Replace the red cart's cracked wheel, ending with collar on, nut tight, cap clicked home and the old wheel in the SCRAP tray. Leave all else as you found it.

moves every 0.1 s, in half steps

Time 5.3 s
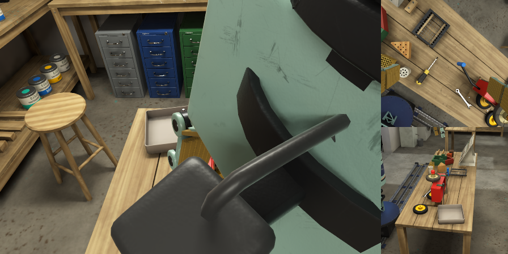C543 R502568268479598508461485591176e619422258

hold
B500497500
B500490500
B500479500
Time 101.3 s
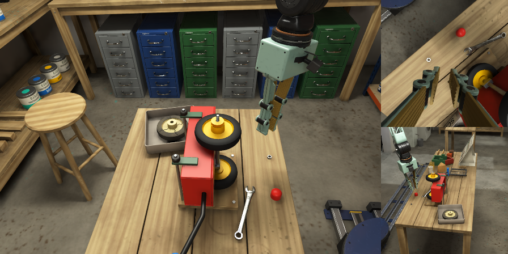C543 R545634388488599487421483441023e600443378

R513538504513464496500
R511538503513464496500
R511538503513464496500
R513538504511464497500
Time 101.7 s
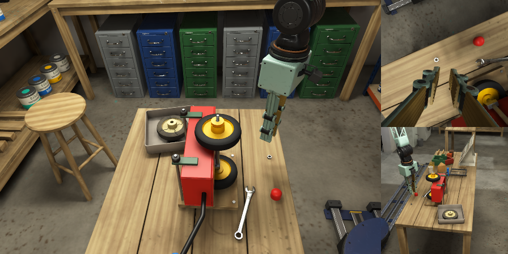C543 R547642389494600493440491420023e593448378

R513538504511464497500
R513540501509464497500
R511540503509464497500
R513544504507466496500
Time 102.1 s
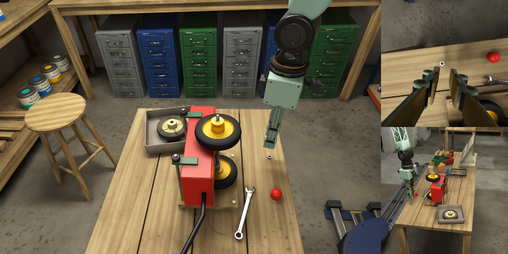C543 R550652390497600499468498405023e586454378

R511548503504470496500
R510546504501480496500
R508538503501490496500
R507522501
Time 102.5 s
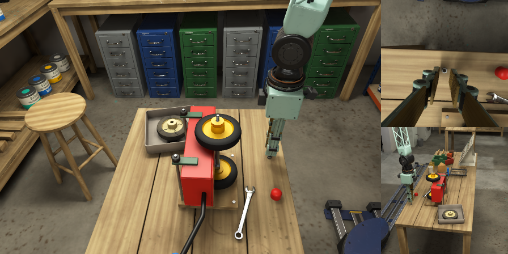C543 R552660390500600500480500402023e579461380

hold
R500498500500500500500
hold
R500500500
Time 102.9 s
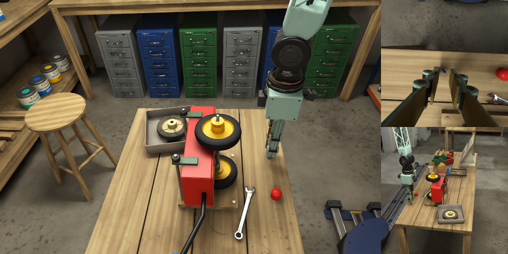C543 R552661390500600500481500402023e579462380

R500502500
R500512500
R500522500
R500530500
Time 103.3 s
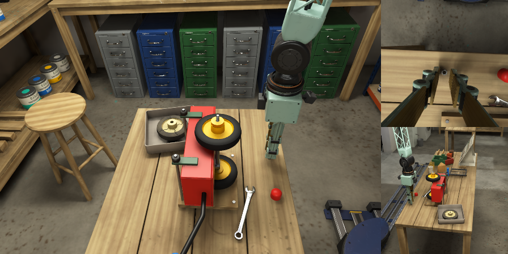C543 R552664390500600500481500402023e577464381

R500532500
R500524500
R500514500
R500506500
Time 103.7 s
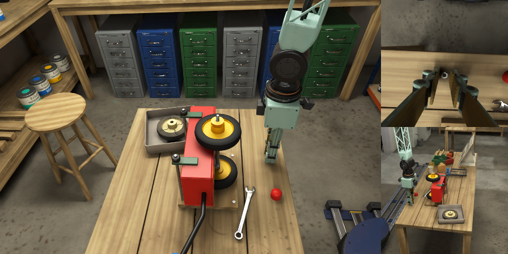C543 R552669390500600500481500402023e573468382

hold
R500502500500500500497
R500502500500500500490
R500502500500500500490
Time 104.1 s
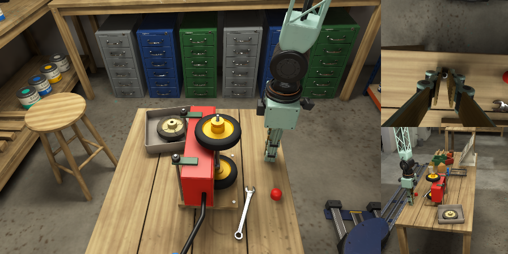C543 R552669390500600500481500402013e573469382

R500500500500500500487
hold
hold
hold
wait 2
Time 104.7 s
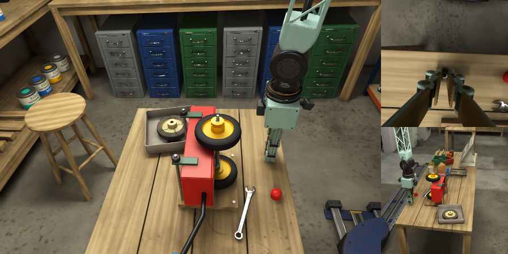C543 R552669390500600500481500402012e573469382

R500484500
R500462500
R499438499500494500500
R494424497500486500500
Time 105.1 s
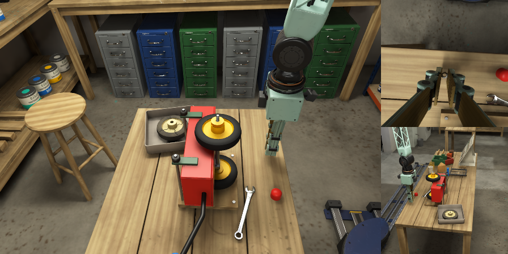C543 R552660390499600500484500401012e578462380

R493424496500474497500
R490432496500466497500
R487442496499464499500
R487444493499464499500
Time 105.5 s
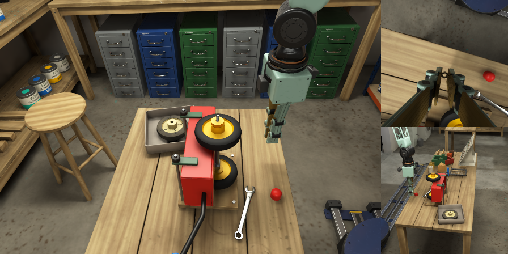C543 R550645389500600500508500400012e589451375

R484446493500462500500
R484444493500462500500
R482444493500464500500
R482446493499464499500
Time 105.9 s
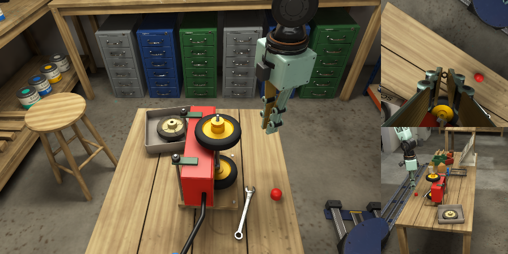C543 R546633387500600500536501407012e596443370

R479448493499464499500
R480448491500464500500
R477448489500464500500
R477448489500464500500
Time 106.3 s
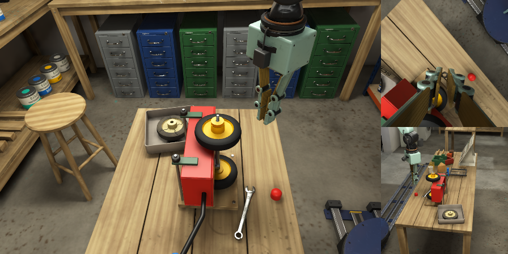C543 R542621385500600501560500420012e603438366

R476450490499464499500
R473450490499464499500
R472450489500464500500
R473450487500464500500
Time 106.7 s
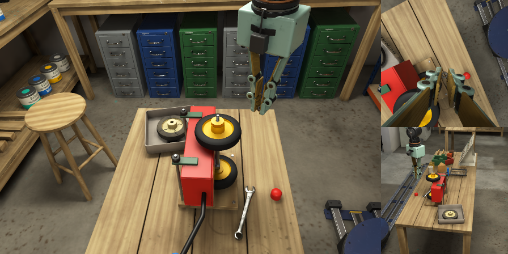C543 R536610383500600501580500440012e607434362

R473452487499464501500
R470454487499464501500
R468454487500464500500
R468454487500464500500
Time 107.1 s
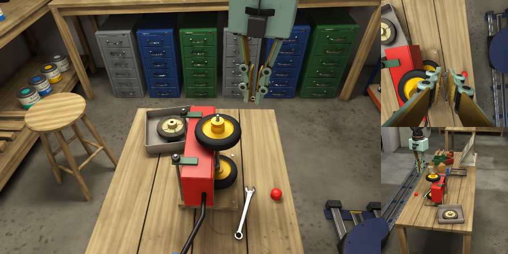C543 R529599380500600501593500464012e611432359

R466456486500464500500
R465458484499464501500
R463460483499464501500
R461464483499464499500
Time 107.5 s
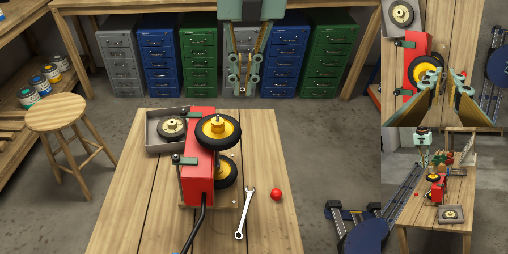C543 R522590377500600500600500491012e612431356

R455468480500464500500
R452478480500464500500
R455498480499464501500
R456522481499466501500
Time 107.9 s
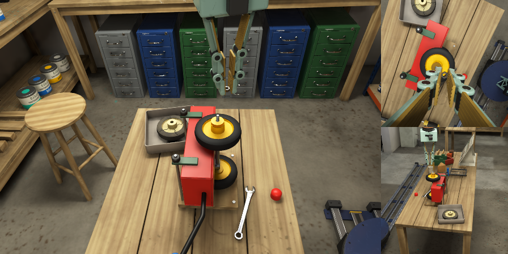C543 R512587372501600500598499519012e607433354

R468548484499468501500
R479564490500474503500
R492558497499486504500
R497542500500496503500
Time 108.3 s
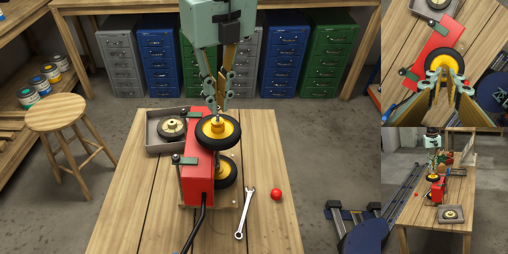C543 R508599371501600500594499534012e598439354

R501522501
hold
hold
hold
